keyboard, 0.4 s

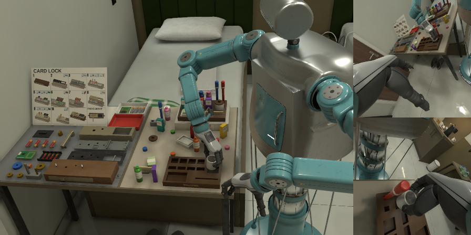R 55 975 1136, -8 99 11, 55 14 -82, 38, tips 15 20 124, 23 73 125, 7 73 125. L 126 810 743, 0 100 0, 72 0 -69, 96, tips 15 12 123, 21 -106 124, 4 -106 125. Base. Camera 1854, -5 55 83, 100 9 0

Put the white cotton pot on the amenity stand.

R> d3 f4 s1 x15
